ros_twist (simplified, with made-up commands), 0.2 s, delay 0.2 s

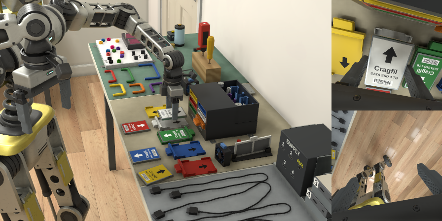R 290 -350 413, 0 0 -100, -29 -96 0, 110. L 408 335 51, -1 -1 -100, 49 -87 0, 68. Base. Camera 744 -1128 931, -21 84 -50, 97 24 1

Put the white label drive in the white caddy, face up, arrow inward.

right_twist: {linear: {x: 0.000, y: 0.000, z: 0.000}, angular: {x: 0.00, y: 0.00, z: 0.00}}
right_gripper: {position: 0.110}
left_twist: {linear: {x: 0.000, y: 0.000, z: 0.000}, angular: {x: 0.00, y: 0.00, z: 0.00}}
left_gripper: {position: 0.056}
cmd_vel: {linear: {x: 0.000, y: 0.000}, angular: {z: 0.00}}
